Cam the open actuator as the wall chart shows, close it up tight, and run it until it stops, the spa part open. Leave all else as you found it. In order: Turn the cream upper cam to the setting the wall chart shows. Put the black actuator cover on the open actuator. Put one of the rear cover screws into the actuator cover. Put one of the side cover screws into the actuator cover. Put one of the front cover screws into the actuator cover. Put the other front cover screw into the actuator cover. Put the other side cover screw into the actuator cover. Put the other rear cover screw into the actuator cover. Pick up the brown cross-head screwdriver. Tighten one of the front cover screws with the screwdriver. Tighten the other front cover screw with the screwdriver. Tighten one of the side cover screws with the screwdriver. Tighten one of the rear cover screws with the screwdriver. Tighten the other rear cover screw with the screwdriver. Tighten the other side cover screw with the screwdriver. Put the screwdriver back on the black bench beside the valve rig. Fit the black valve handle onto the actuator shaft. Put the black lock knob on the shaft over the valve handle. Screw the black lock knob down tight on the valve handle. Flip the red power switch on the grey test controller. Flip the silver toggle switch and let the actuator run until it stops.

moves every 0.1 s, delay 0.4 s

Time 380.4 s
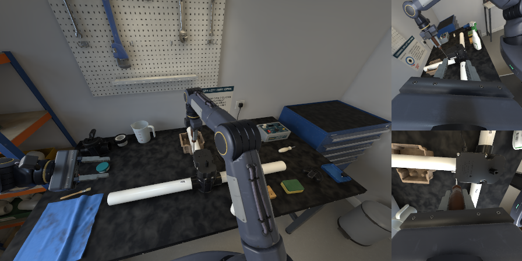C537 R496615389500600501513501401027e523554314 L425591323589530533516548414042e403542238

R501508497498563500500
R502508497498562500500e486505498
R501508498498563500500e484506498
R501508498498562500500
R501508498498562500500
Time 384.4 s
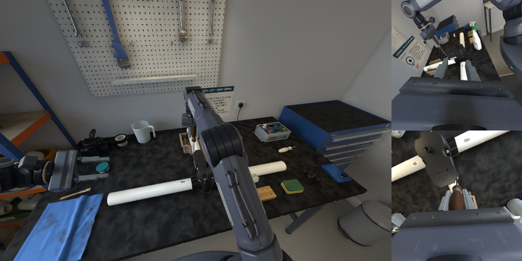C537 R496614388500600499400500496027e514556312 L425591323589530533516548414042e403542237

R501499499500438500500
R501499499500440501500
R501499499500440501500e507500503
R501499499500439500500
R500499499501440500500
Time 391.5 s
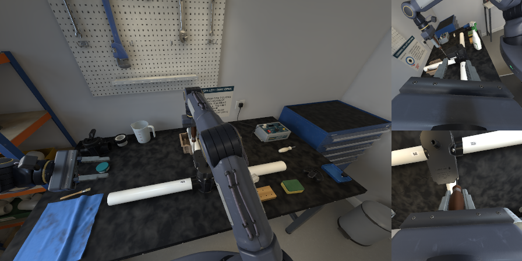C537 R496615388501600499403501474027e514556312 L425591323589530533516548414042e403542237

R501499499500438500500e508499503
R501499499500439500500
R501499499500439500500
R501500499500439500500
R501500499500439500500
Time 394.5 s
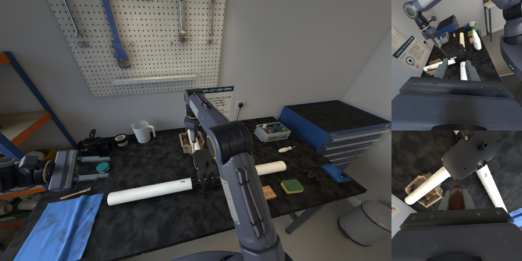C537 R496616389500600501447501415027e517555312 L425591323589530533516548414042e403542238

R501508498499563500500e484507499
R501508498499564500500e485507500
R502508498499563500500e486507500
R502508498499562500500
R502508498499562500500
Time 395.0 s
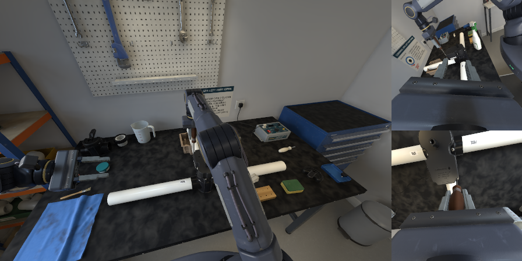C537 R496616389500600501400500498027e513556311 L425591323589530533516548414042e403542238

R501508498498564500500
R501508499498564500500
R501508498498563500500e485511501
R501508498499563500500
R501508498499563499500
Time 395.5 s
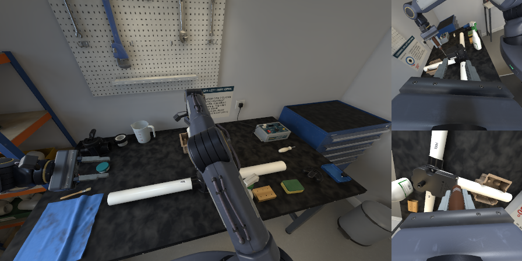C537 R496616389499600501464499593027e506559310 L425591323589530533516548414042e403542238

R501508498498563500500
R502508498498562500500
R502508498498558500500
R501508498498538500500
R501508498499516500500
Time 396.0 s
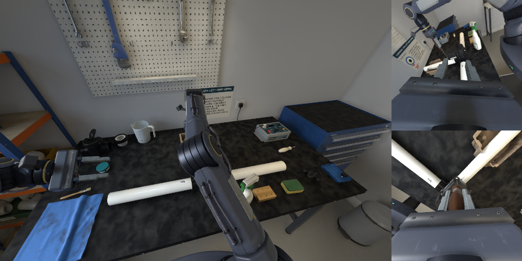C537 R496616389500600501559500580027e501562310 L425591323589530533516548414042e403542238

hold
hold
R501508498498501500500
R501507499
R501502499
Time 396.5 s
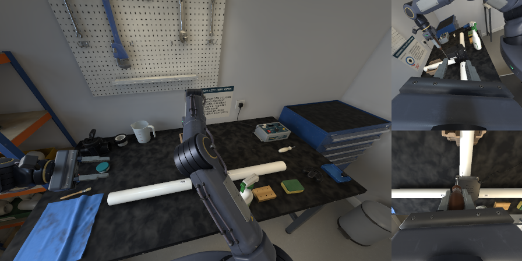C537 R496616389499600501596500527027e499564310 L425591323589530533516548414042e403542238

R501496500499496500500
R501495499499476500500e502501503
R501495498500453500500
R501498498500442500500
R501499499500439500500
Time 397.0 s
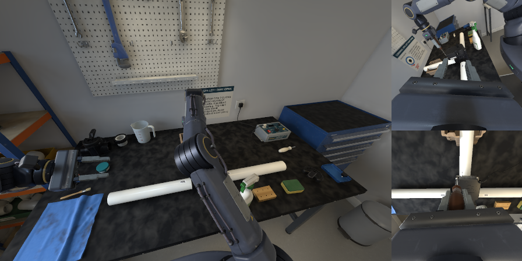C537 R496616389499600500596501527027e499564310 L425591323589530533516548414042e403542238

R501499499500438500500
R501499499500438501500e508496501
R502499499500440501500
R502499499500439500500
R502499499500439500500
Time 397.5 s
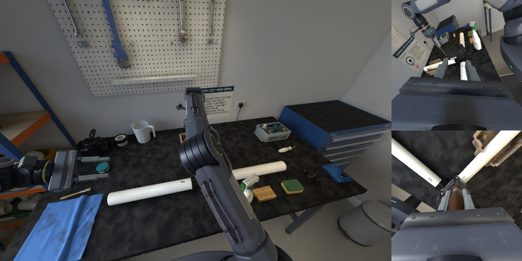C537 R496615388500600499539501592027e502562311 L425591323589530533516548414042e403542237

R501500499500439500500
R501499499500439500500e508497501
R501499499500440500500
R502499499500440500500
R502499499500438501500
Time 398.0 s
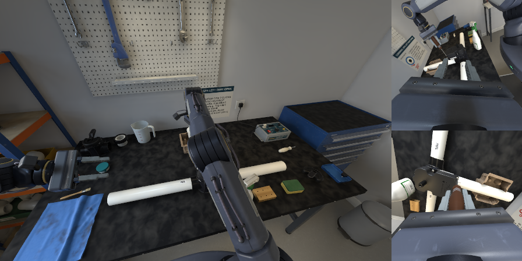C537 R496615388500600499435501576027e507559311 L425591323589530533516548414042e403542237

R501500499500439501500e509498502
R501499500500440500500
R501499499500439500500
R501499499500439500500
R501500499501440500500
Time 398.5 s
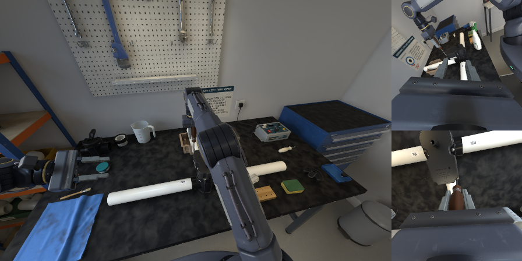C537 R496615388500600500403500476027e512557312 L425591323589530533516548414042e403542237

R501500499501438500500e508498503
R501499499500439500500
R501498499500438500500
R501499499500438500500
R501499499500438500500
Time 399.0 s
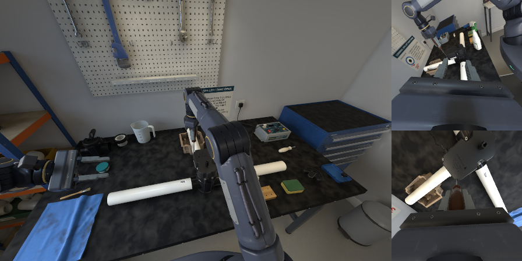C537 R496615389500600501487501401027e518555313 L425591323589530533516548414042e403542237

R501499499500439500500
R501499499500439501500e507501504
R501499499500439501500
R501499499500443500500
R501499499501464500500
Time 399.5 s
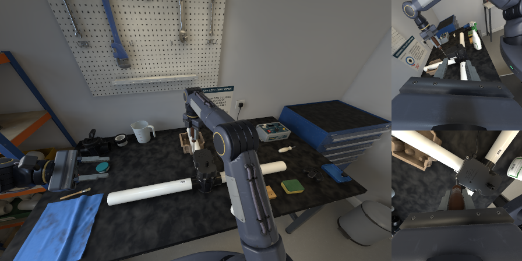C537 R496615389500600500584500445027e524555315 L425591323589530533516548414042e403542237

R501500499500486500500
hold
R501499499500500500500
R501500498
R501503498
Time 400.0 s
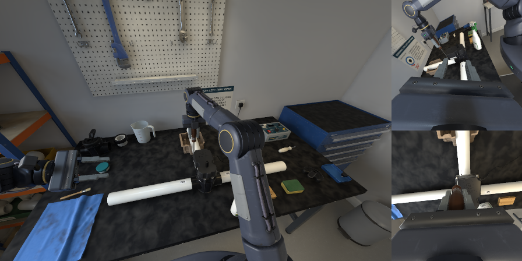C537 R496615389499600500598501519027e527555316 L425591323589530533516548414042e403542237

R500507498500503500500
R500508499500524500500
R501508498500547500500
R501508499500559500500
R501508499499563500500e487501496
